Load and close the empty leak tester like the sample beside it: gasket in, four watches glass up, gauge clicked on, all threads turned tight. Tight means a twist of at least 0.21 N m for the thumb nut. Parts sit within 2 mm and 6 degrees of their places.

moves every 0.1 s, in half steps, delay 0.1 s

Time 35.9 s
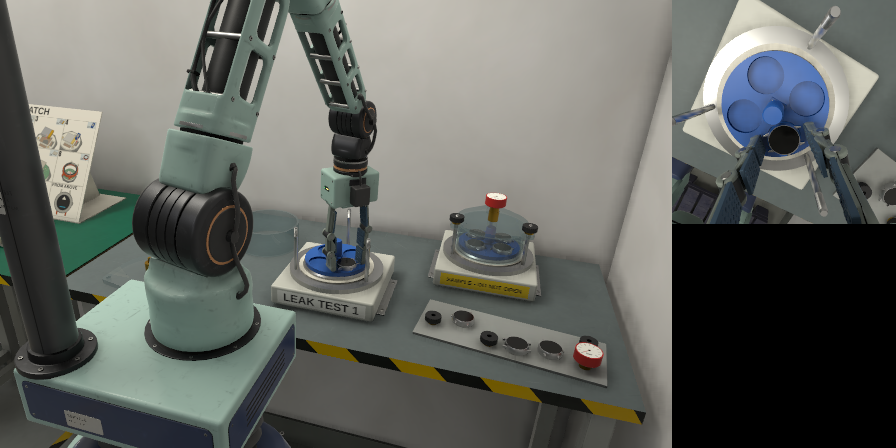C525 R508623481500600502589499546054e478490429

R500444500500518500500
R500432500500526500500
R504426499499532501500
R507428496499536501500
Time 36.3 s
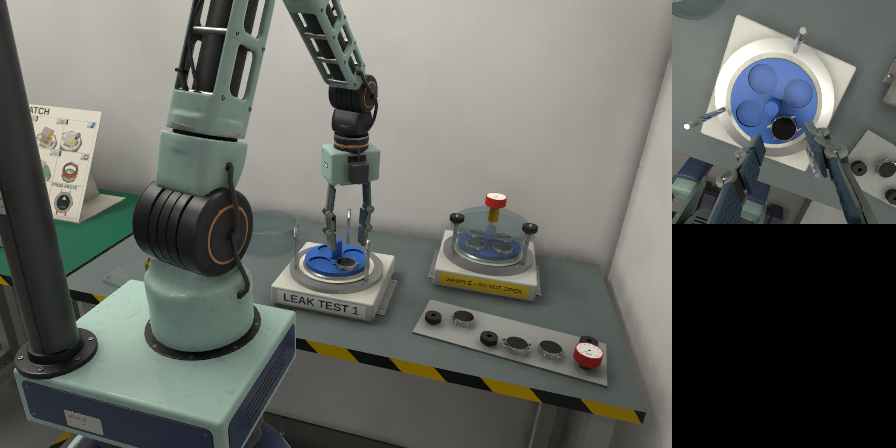C525 R508610481500600502595499530054e473486421

R519436491499538501500
R529452481499536501500
R545468475500536500500
R557482470500536500500
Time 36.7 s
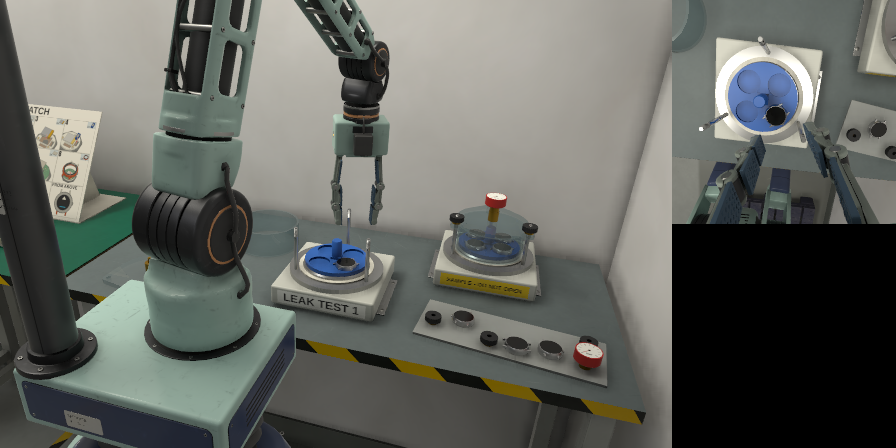C525 R516598476500600502600500499054e471484416

R565492465499536501500
R572500461499536501500
R572506461499536499500
R570510461499536499500
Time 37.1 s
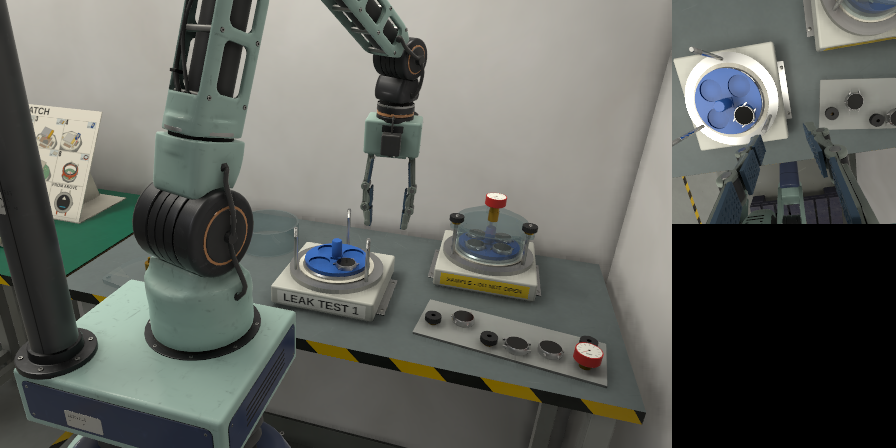C525 R529598469500600502597500475054e475484416

R568518462500536500500
R568524462500536500500
R567528463499536499500
R565534465499536499500
